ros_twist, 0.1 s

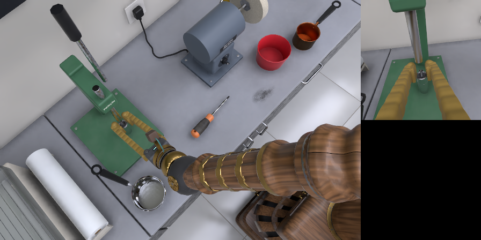R 798 369 119, 88 5 -47, 5 -100 0, 22. Camera 425 416 968, 28 -20 -94, -70 -71 -5

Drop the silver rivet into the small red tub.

twist: {linear: {x: 0.042, y: 0.001, z: -0.012}, angular: {x: 0.00, y: 0.00, z: 0.00}}
gripper: {position: 0.022}
